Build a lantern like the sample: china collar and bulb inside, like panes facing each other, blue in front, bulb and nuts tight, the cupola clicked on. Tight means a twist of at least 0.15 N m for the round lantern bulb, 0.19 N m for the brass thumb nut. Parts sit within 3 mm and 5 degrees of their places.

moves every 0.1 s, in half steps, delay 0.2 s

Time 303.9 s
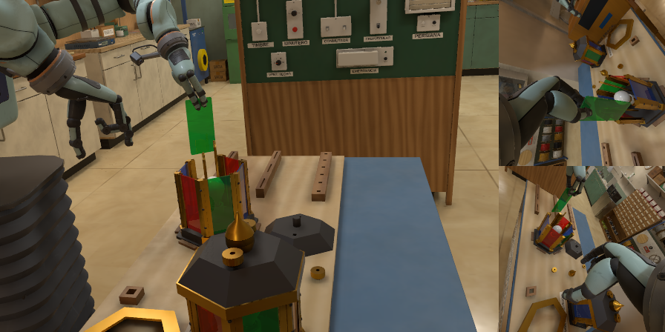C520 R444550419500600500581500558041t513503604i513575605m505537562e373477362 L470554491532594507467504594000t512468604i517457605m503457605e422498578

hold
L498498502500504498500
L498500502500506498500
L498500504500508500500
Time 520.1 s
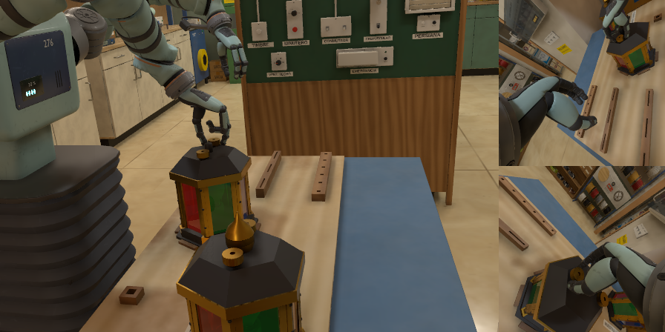C520 R476572487500600499598500480017t513518604i513559606m505537562e442488430 L485550555500600500435500576034t513484604i520438605m506438605e417496622

Ri500501500
hold
hold
R497488496
R497466492
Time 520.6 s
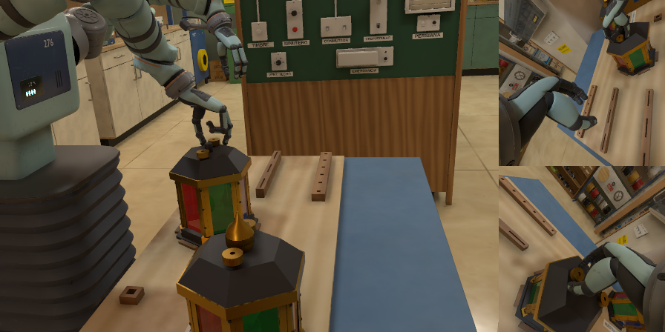C520 R476572487500600499598500481021t513517604i513563605m505537562e442488430 L485550555500600500435500576034t513484604i520438605m506438605e417496623

R494448479502498500500e484476468
R487442448
R483448418500496500500
R481458402500494500500 L497496496500500500500
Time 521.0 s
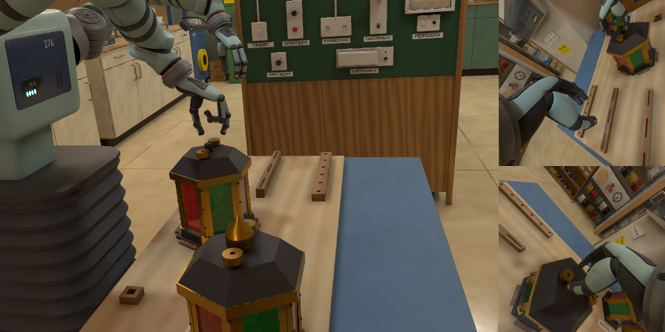C520 R476564484500600500598500481021t513517604i513563605m505537562e440484426 L485550555500600500435500576034t513484604i520438605m506438605e417496622

R480468396500494500500
R479474394498494500500
R479478394498494502500
R479480394500494502500
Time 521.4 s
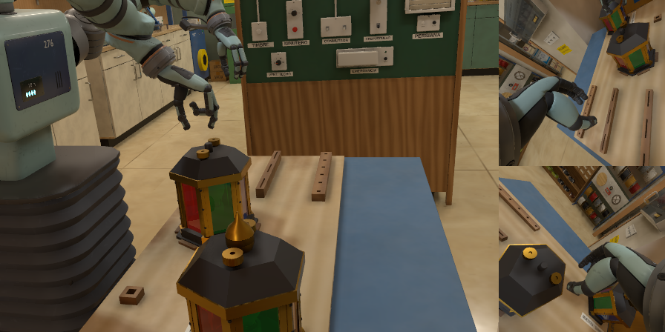C520 R472556463501600501599499485021t513517604i513563605m505537562e429478405 L485550555500600500435500576034t513484604i520438605m506438605e417496622

R479484394500496500500
R479486394498496500500
R479488394498494500500
R479490394500494500500
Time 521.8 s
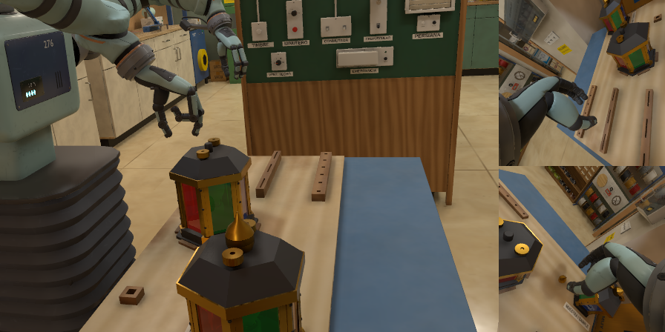C520 R468553440501600501599499490021t513517604i513563605m505537562e411478385 L485550555500600500435500576034t513484604i520438605m506438605e417496622

R479490394500494500500
R480490398
R482492410498496502500
R488494433498496500500
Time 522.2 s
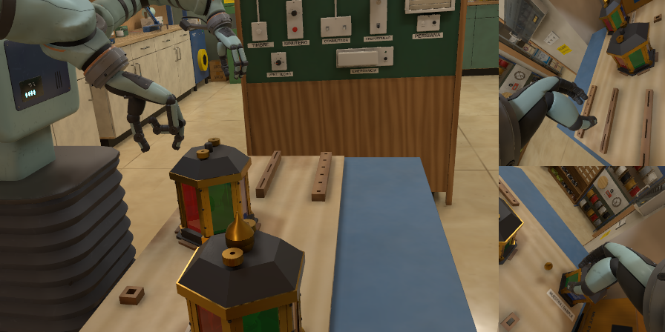C520 R464551417501600501600499494021t513517604i513563605m505537562e389484372 L485550555500600500435500576034t513484604i520438605m506438605e417496622

R493496459
R495498481
R497498496
hold
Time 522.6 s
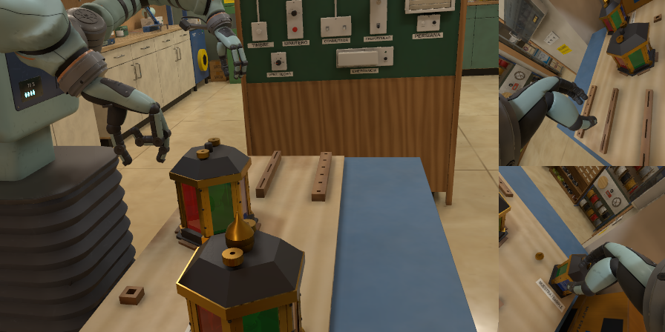C520 R462550404501600500600499497021t513517604i513563605m505537562e376488368 L485550555500600500435500576034t513484604i520438605m506438605e417496622

hold
hold
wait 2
R498498502
hold
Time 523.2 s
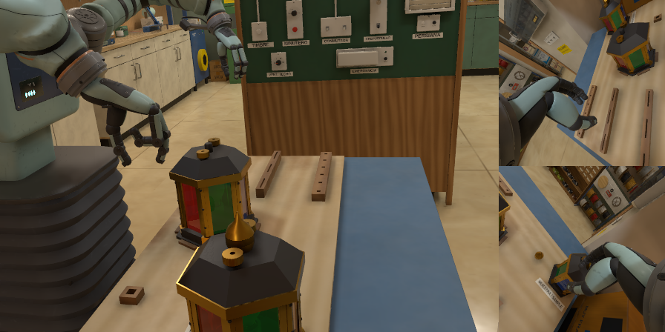C520 R462550404500600500600500496021t513517604i513563605m505537562e376488368 L485550555500600500435500576034t513484604i520438605m506438605e417496622

hold
hold
L495498483500492500500
L493502463500484500500
L491506441500476500500
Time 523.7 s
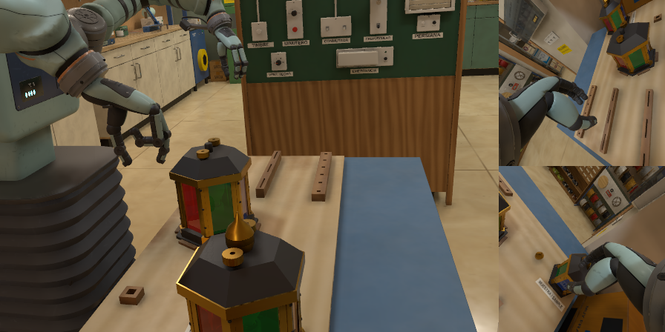C520 R462550404500600500600500496021t513517604i513563605m505537562e376488368 L485550555500600500435500576034t513484604i520438605m506438605e417496622

L489506427500470500500
L488506421500468500500
L488508419500466500500
L487508417500466498500
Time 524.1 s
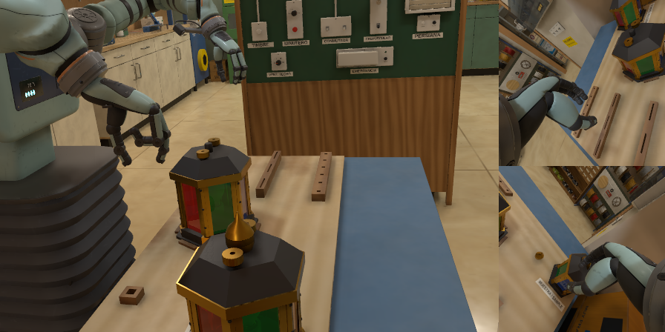C520 R462550404500600500600500496021t513517604i513563605m505537562e376488368 L483551543499600500423499564034t513484604i520438605m506438605e426501620

L489508417500466498500
L489510417498464500500
L488510419498464500500
L488510419500466498500
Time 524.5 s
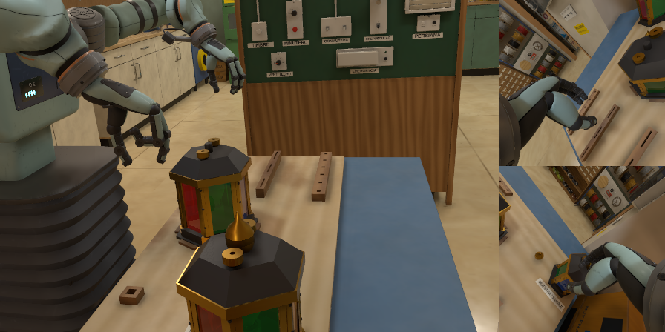C520 R462550404500600500600500496021t513517604i513563605m505537562e376488368 L481554525500600501409500542034t513484604i520438605m506438605e446508608

L488512419500466498500
L488514419500466500500
L486518419500466500500
L486522423500466498500
